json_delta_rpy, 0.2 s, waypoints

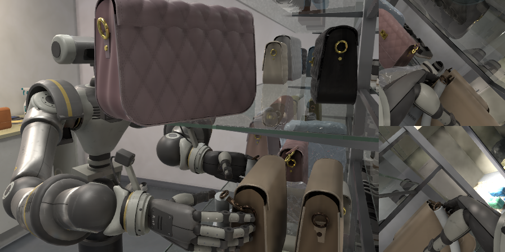R 773 -304 121, 40 92 -3, 92 -40 -4, 81, tips 13 -10 103, 18 89 104, 3 90 105, -11 90 102, -24 88 86. L 733 -158 124, 86 -50 -10, -49 -86 10, 81, tips 13 10 103, 18 -89 104, 3 -90 105, -11 -90 102, -24 -88 86. Camera 1034 -716 339, -62 76 -19, 78 63 0

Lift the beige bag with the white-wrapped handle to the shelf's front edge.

{"right": {"position": {"x": -3.0, "y": 8.0, "z": 0.6}, "rotation": {"roll": 0.0, "pitch": 0.0, "yaw": -0.2}}, "left": {"position": {"x": 2.2, "y": -8.9, "z": 0.1}, "rotation": {"roll": 0.0, "pitch": 0.0, "yaw": -0.1}, "index": {"index_x": 0.0, "index_y": 0.1, "index_z": 0.1}, "middle": {"middle_x": 0.0, "middle_y": 0.4, "middle_z": 0.1}}}
